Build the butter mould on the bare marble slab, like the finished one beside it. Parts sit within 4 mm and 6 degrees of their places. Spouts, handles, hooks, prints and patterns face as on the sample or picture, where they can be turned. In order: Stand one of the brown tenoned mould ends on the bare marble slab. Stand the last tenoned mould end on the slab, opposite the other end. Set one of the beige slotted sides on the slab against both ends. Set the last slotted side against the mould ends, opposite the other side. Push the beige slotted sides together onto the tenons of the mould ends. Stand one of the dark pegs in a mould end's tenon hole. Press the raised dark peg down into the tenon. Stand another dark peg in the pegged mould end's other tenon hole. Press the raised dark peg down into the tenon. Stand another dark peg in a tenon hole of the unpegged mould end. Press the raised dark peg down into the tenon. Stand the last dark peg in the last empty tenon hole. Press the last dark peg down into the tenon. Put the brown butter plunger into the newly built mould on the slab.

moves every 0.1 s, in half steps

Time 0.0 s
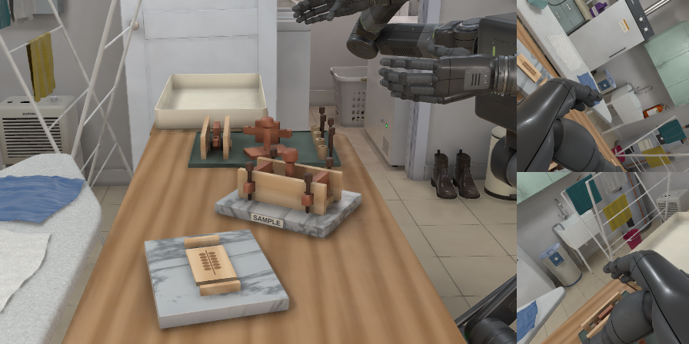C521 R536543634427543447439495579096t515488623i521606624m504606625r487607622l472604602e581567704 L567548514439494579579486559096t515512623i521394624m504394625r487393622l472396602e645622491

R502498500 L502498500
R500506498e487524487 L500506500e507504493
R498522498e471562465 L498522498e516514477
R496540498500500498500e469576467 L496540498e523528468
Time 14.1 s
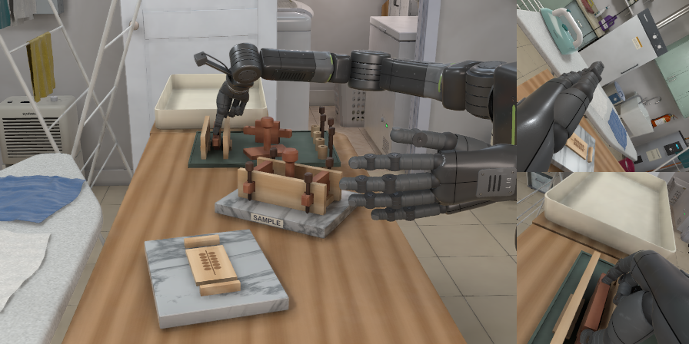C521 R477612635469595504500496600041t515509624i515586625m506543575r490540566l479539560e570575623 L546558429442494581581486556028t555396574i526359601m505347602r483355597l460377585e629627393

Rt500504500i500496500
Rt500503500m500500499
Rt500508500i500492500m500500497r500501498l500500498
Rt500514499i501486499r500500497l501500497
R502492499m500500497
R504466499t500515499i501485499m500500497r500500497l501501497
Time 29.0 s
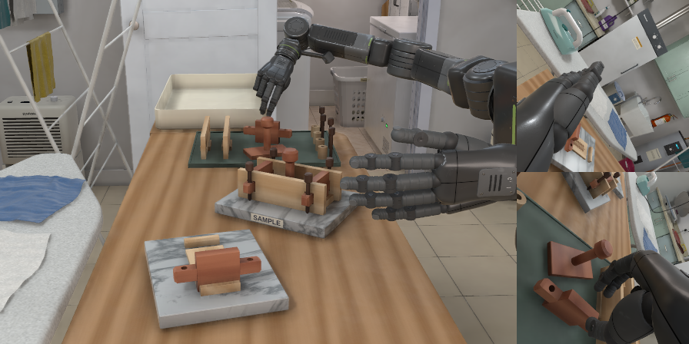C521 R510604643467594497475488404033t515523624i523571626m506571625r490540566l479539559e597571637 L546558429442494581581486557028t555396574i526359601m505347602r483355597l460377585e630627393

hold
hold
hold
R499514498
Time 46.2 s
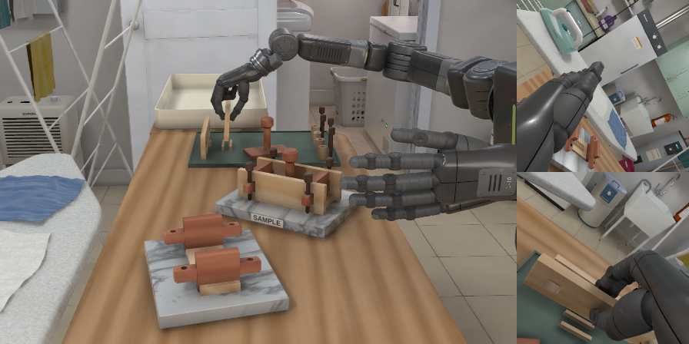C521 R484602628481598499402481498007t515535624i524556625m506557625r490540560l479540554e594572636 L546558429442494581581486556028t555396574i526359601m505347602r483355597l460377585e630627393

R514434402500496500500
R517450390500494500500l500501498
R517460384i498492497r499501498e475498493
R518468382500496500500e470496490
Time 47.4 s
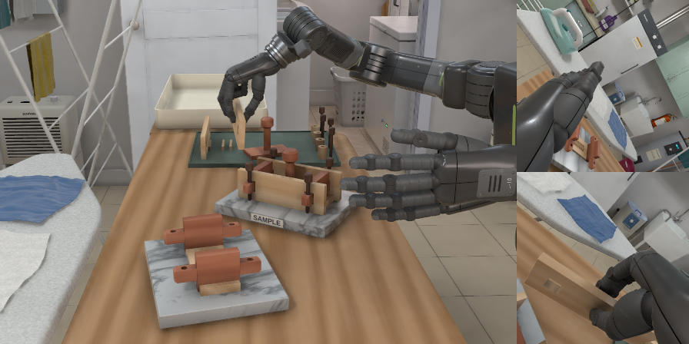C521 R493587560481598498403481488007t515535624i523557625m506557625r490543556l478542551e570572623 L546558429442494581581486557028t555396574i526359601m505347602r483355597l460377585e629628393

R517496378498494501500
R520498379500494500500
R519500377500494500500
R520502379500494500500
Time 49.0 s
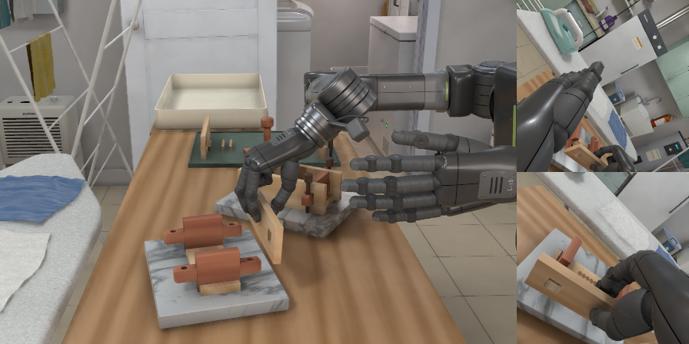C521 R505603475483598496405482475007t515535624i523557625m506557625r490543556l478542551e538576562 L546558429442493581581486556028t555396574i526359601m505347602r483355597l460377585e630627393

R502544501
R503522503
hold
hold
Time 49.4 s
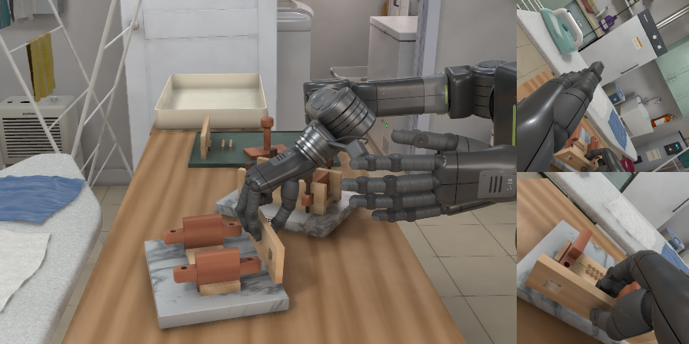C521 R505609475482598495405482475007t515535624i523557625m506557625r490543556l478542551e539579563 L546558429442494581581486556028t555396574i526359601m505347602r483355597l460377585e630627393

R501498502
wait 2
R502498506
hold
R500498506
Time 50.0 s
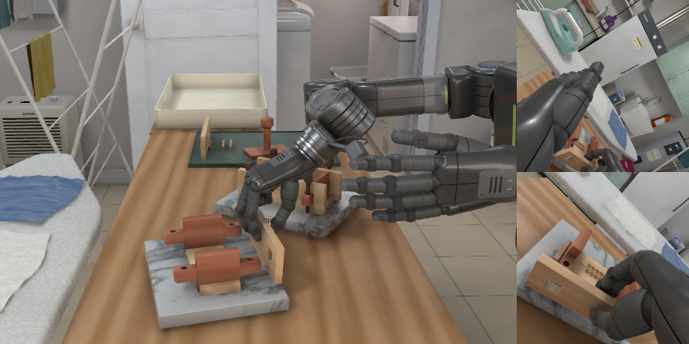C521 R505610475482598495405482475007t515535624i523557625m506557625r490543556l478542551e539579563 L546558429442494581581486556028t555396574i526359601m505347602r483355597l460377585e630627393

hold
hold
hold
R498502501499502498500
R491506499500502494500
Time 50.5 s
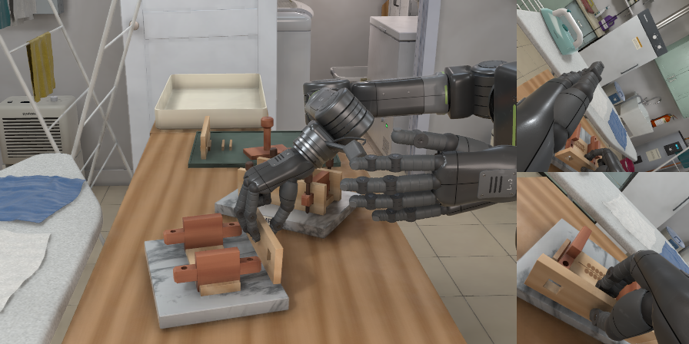C521 R504610475483598495405483475007t515535624i523557625m506557625r490543556l478542551e539579563 L546558429442494581581486556028t555396574i526359601m505347602r483355597l460377585e630627393

R489510497499500490500
R487508498500500492500
R489506499
R489502499499500498500
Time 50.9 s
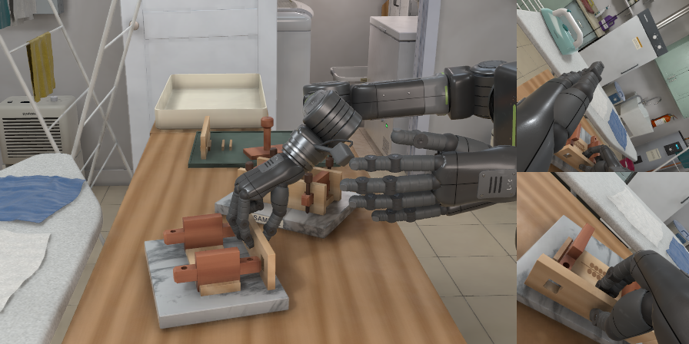C521 R502612475488599495404487476007t515535624i523557625m506557625r490543556l478542551e539580562 L546558429442494581581486556028t555396574i526359601m505347602r483355597l460377585e630627393

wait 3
R501500502t501511496i499495498m500496498
Rt500504499i500498499m500498499
Rt500499500i500501500m500501500
Rt500499500i500501500m500501500
Rt500498500i500502500m500502500
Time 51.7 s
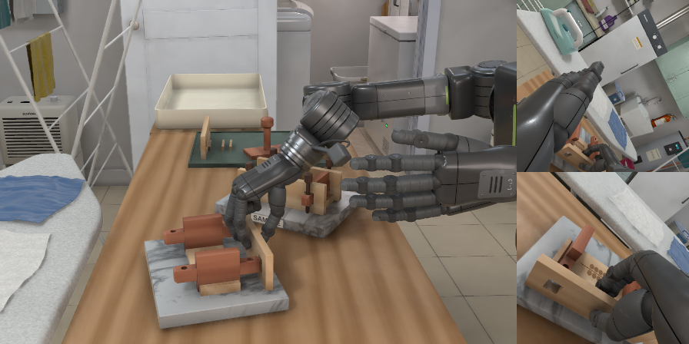C521 R501612474488599495404488475010t514533624i523558625m506558625r490543556l478542551e539580561 L546558429442494581581486556028t555396574i526359601m505347602r483355597l460377585e630627393

Rt500498500i500502500m500502500
Rt500494500i500507500m500507500r500499501l500499501
Rt500492500i500510500m500509500r500499502l500500503
Rm500508500r500498506l500499504
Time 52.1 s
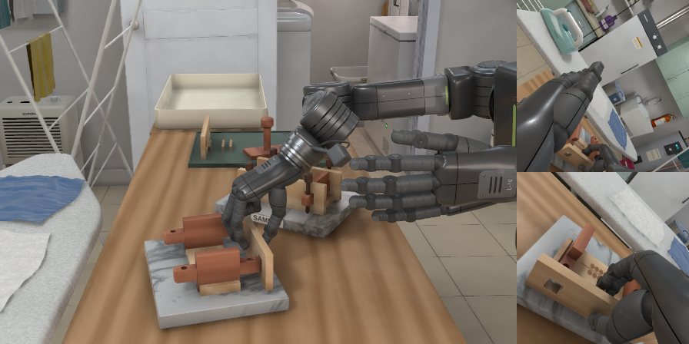C521 R501613474489599495404488475022t514528624i523564625m506565625r490542557l478541552e539581561 L546558429442494581581486556028t555396574i526359601m505347602r483355597l460377585e630627393

Rt501497500r500499504l501497504
Rr500498506l501498505
Rr500499505
R501492504
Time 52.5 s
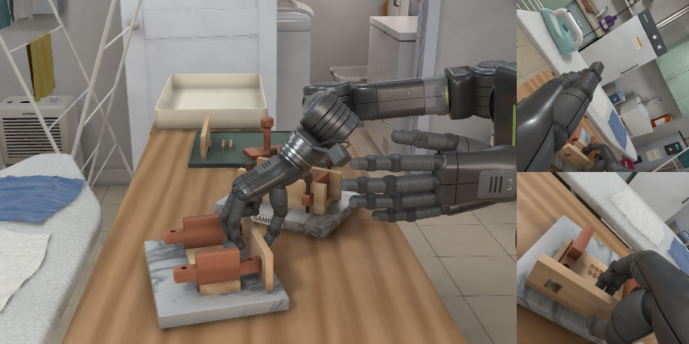C521 R501613474489599495404488475029t515525624i523569625m506569625r490540564l479539558e539581562 L546558429442494581581486556028t555396574i526359601m505347602r483355597l460377585e630627393

R501472504r500500502l500500502
R500450506r500500501
R497434524
R492434548500502500500e501464537
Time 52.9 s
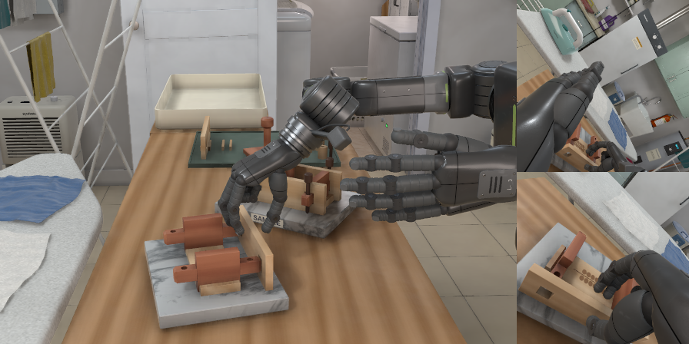C521 R501605476488599495404488475029t515525624i523569625m506569625r490540566l478539560e539577562 L546558429442494581581486556028t555396574i526359601m505347602r483355597l460377585e630627393

R487446581501504502500e505470565
R483460601501504502500e510484583
R480474613501504502500e518496593
R479480617500506500500e523498595
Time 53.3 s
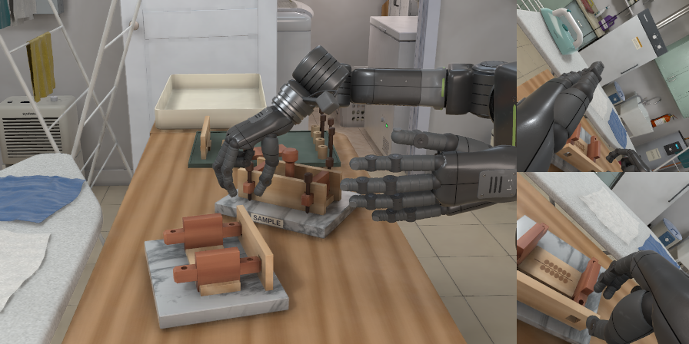C521 R497597494487599496403486478029t515525624i523569625m506569625r490540566l478539560e540573577 L546558429442494582581486556028t555396574i526359601m505347602r483355597l460377585e630627393

R479484615500506500500e528500592
R479488617500506500500e534502590
R479488615501504502500e542502590
R481492617501504502500e544502583
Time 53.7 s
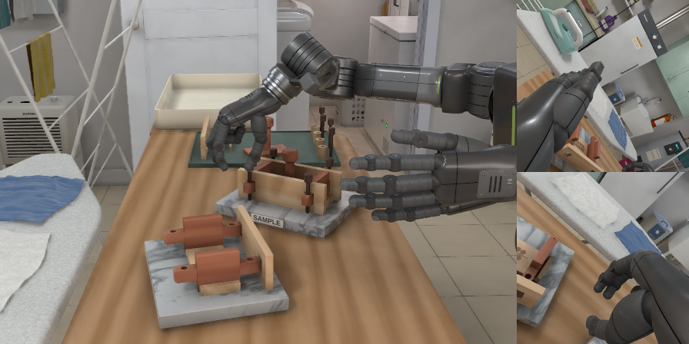C521 R493594516486599496403486481029t515525624i523569625m506569625r490540566l478539560e547573595 L546558429442494582581486556028t555396574i526359601m505347602r483355597l460377585e629627393

R479494617501506502500e547502580
R479496615e549502573
R479494615501506502500
R481496615
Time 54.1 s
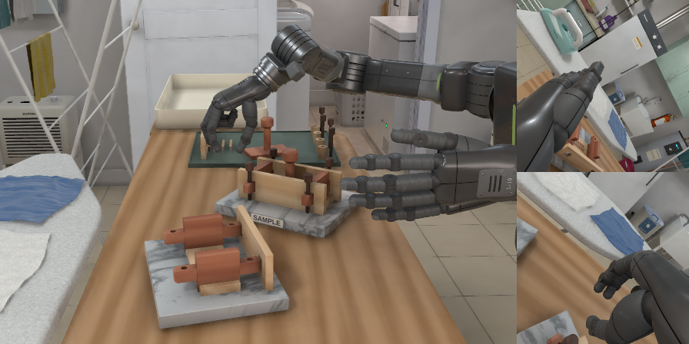C521 R488594539485599497402485485029t515525624i523569625m506569625r490540566l478539560e557574610 L546558429442494581581486556028t555396574i526359601m505347602r483355597l460377585e630627393

R481498615501506502500
R479498615
R478498613501506502500
R479498615501506502500
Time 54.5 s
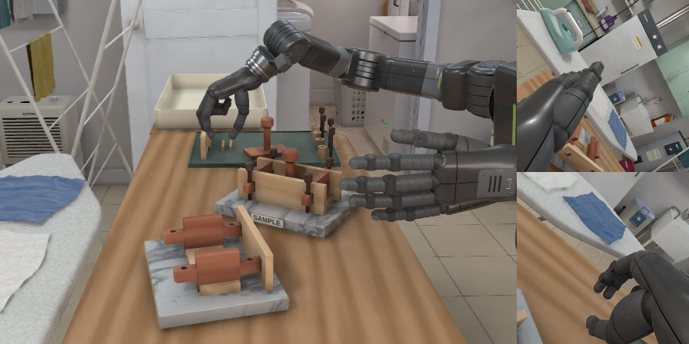C521 R484594561484599497402484488029t515525624i523569625m506569625r490540566l478539560e567574621 L546558429442494581581486556028t555396574i526359601m505347602r483355597l460377585e630627393

R481500615501506502500
R481500615501504502500
R480500613501504502500
R480502613501506502500
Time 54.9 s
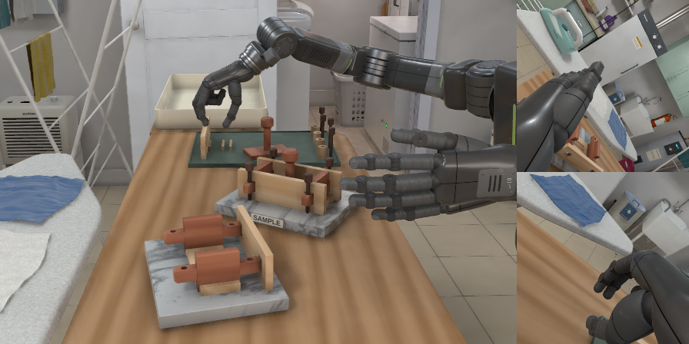C521 R479594584483599498402483491029t515525624i523569625m506569625r490540566l478539560e575574627 L546558429442494581581486556028t555396574i526359601m505347602r483355597l460377585e630627393

R480504613501506502500
R480506613501506502500e526492515
R480508613
R480510613501506502500
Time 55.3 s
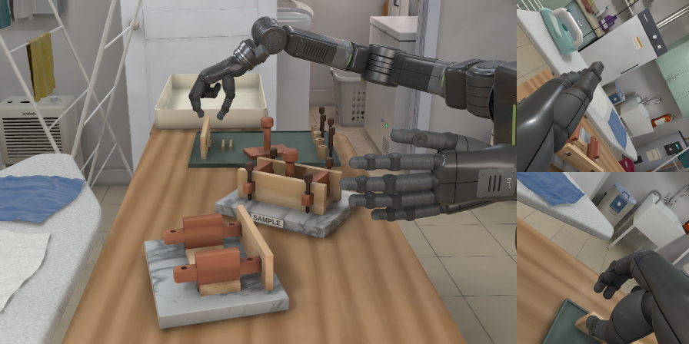C521 R475596607482598498402482494029t515525624i523569625m506569625r490540566l478539560e580573630 L546558429442494581581486556028t555396574i526359601m505347602r483355597l460377585e630627393

R481514608501506502500
R483518601
R484524586501504502500
R487530569
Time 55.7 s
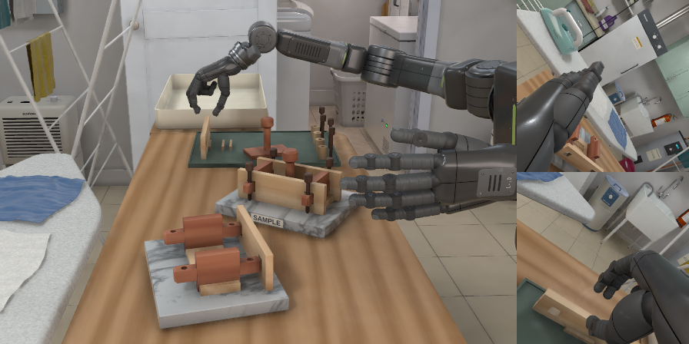C521 R471600627482598499402482498029t515525624i523569625m506569625r490540566l478539560e579574629 L546558429442494581581486557028t555396574i526359601m505347602r483355597l460377585e630627393

R492532542502502501500
R498530521502502501500
R502520508
hold
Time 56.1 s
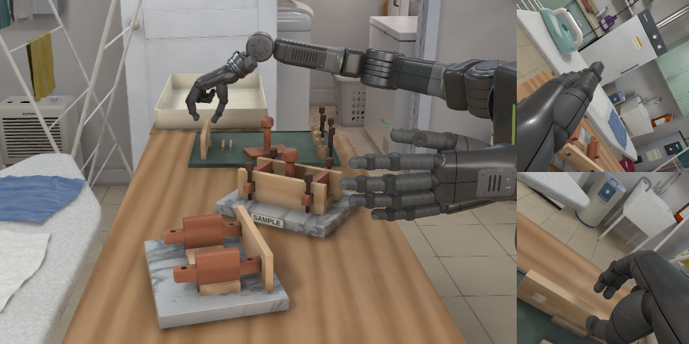C521 R470606633481598500402481499029t515525624i523569625m506569625r490540566l478539560e579575629 L546558429442494581581486556028t555396574i526359601m505347602r483355597l460377585e630627393

R501498498
hold
hold
hold
hold
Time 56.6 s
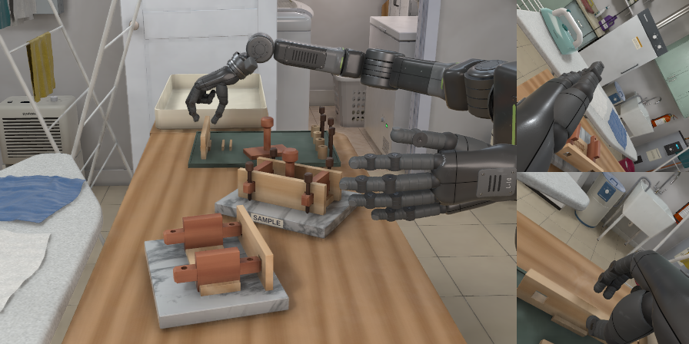C521 R470606633481598500402481499029t515525624i523569625m506569625r490540566l478539560e579575629 L546558429442494581581486556028t555396574i526359601m505347602r483355597l460377585e630627393

R503496495
R503494495
hold
hold
hold
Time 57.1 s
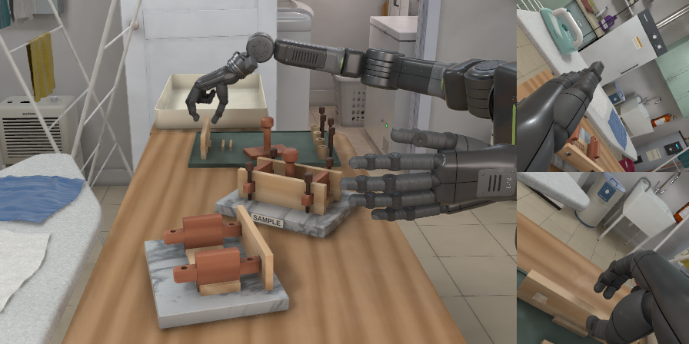C521 R470606633481598500402481499029t515525624i523569625m506569625r490540566l478539560e579575629 L546558429442494581581486556028t555396574i526359601m505347602r483355597l460377585e630627393

R503514497
R503530497
R504540499
R502534499
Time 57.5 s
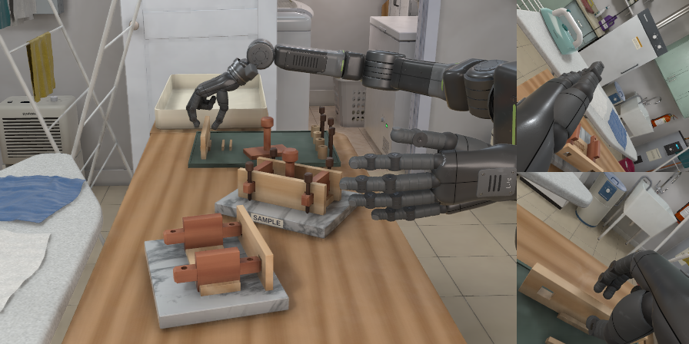C521 R470611633481598500402481499029t515525624i523569625m506569625r490540566l478539560e580576630 L546558429442494581581486556028t555396574i526359601m505347602r483355597l460377585e630627393

R501528498
R501520498
R501510498
R502502499
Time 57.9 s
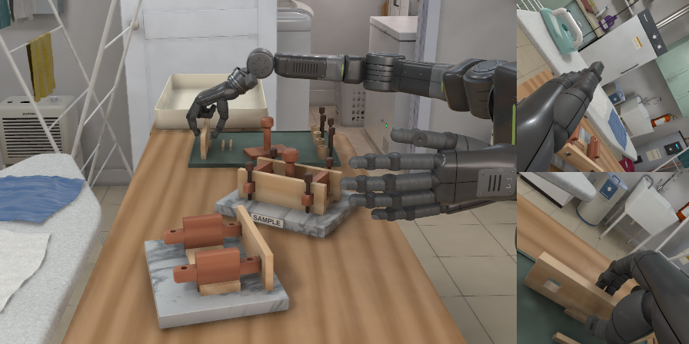C521 R470616633481598500402481499029t515525624i523569625m506569625r490540566l478539560e580577630 L546558429442494581581486556028t555396574i526359601m505347602r483355597l460377585e630627393

hold
hold
Rt500504500i500496500m500496500
hold
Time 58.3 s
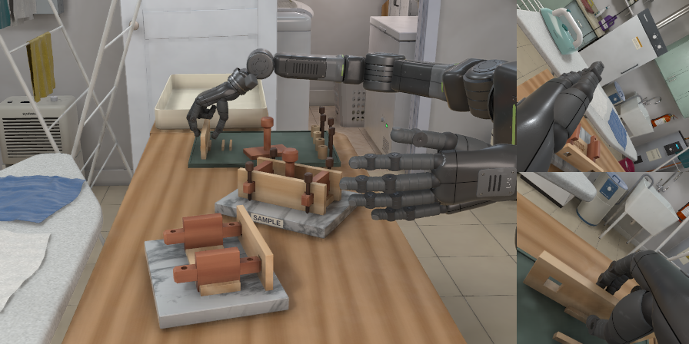C521 R470616633481598500402481499026t515526624i523567625m506567625r490540566l478539560e580577630 L546558429442494581581486556028t555396574i526359601m505347602r483355597l460377585e630627393

Ri500496500m500496500
Rt500503500i500496500m500496500
Rt500503500i500496500m500496500
Rt500503500i500496500m500496500
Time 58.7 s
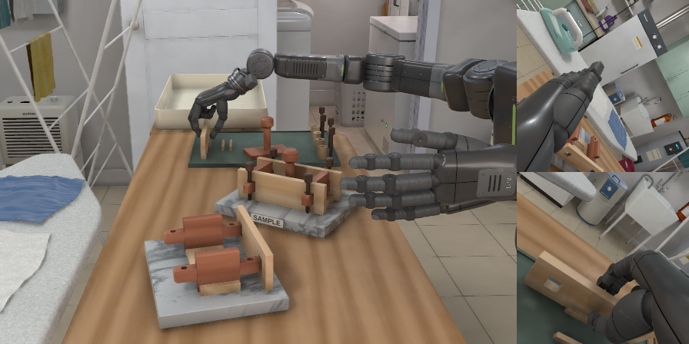C521 R470616633481598500402481499017t515530624i523562625m506562625r490540566l478539560e580577630 L546558429442494581581486556028t555396574i526359601m505347602r483355597l460377585e630627393

Rt500503500i500496500m500496500
Rt500503500i500496500m500496500
Rt500503500i500495500m500496500
Rt499503500i500495500m500495500
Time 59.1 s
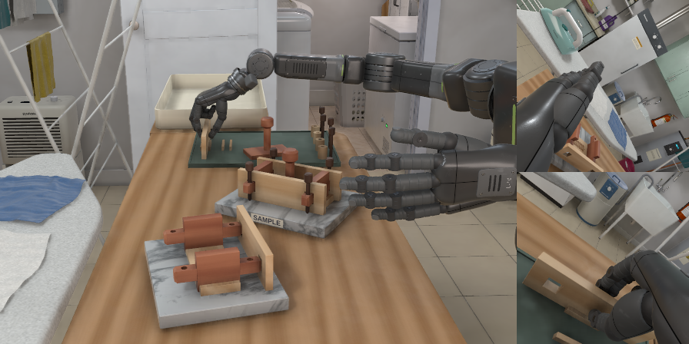C521 R470616633481598500402481499010t516533624i524558626m506558625r490540566l478539560e580577630 L546558429442494581581486556028t555396574i526359601m505347602r483355597l460377585e630627393

Rt499500500i500499500m501500500
Rt500506499i500498499m500498499r500500499l501500499
Rt501512496i499496498m500496497r500500497l501500497
Rt502516495i499493497m499493497
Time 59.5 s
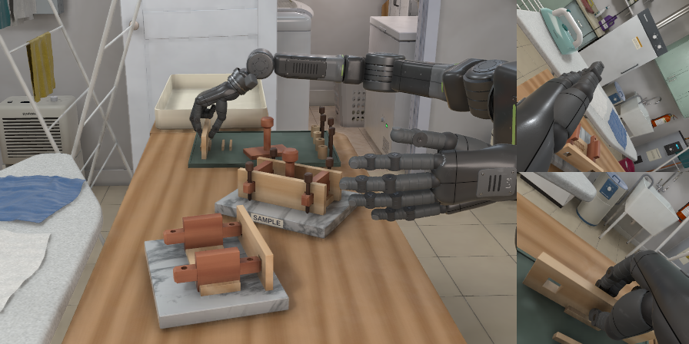C521 R470616633481598500402481499008t515535624i524557625m507557625r490540564l479539558e580577630 L546558429442494581581486556028t555396574i526359601m505347602r483355597l460377585e630627393

R503484497t501514495r500500497l501500497
R503462497t501514495i498492497m499492497r500500497l501500498
R502436487l500500498
R501422468501498502500r500500497l500500498
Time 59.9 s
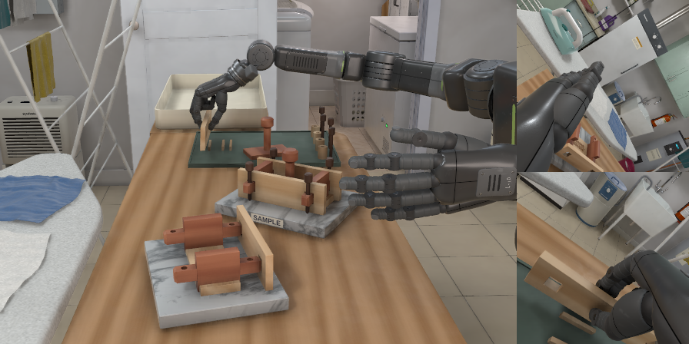C521 R470609631481598500402481499007t515535624i523557625m506557625r490540561l479539555e580576630 L546558429442494581581486556028t555396574i526359601m505347602r483355597l460377585e630627393

R498422440500496500500t502515495l500500498 L500498508493500498500
R499434415500496500500r500501497l500501498e483482493 L496496526479502494500
R498446396500496500500 L490492543466504492500
R498458390500496500500 L489492547462504491500
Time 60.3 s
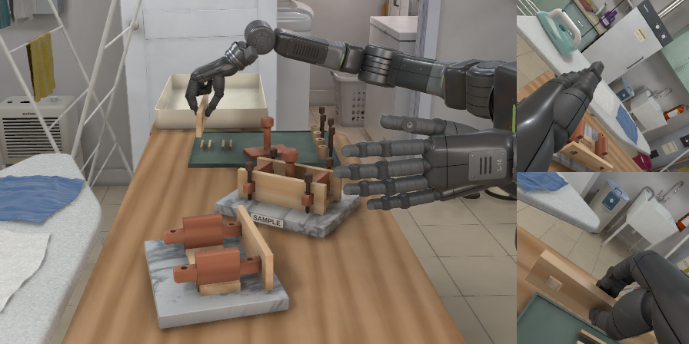C521 R469597615481598500402481496007t516535624i523557625m506556625r490541558l479540553e578573628 L544557435444509582582492557028t555396574i526359601m505347602r483355597l460377585e626622389

R499468385500496500500t501515495r499501498l500501498 L490492551461504489500
R497474382500494500500 L490492551461506489500
R497478382500494500500 L490492551459506489500
R497482382498494501500r500502499l500501499 L490492551459504489500
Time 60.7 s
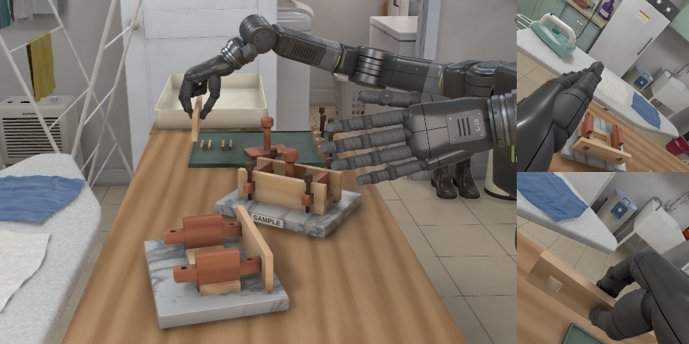C521 R468593592481598499402481493007t516535624i523557625m506556625r490541556l478541551e571573624 L542557445448535578584501555028t555396574i526359601m505347602r483355597l460377585e615608384

R500484383498496501500 L491492553462504491500
R499486381500496500500e455496461 L490492557462506491500
R499488379500494500500e451494454 L490494555459506489500
R499492379500494500500e452494452 L490494555459504489500
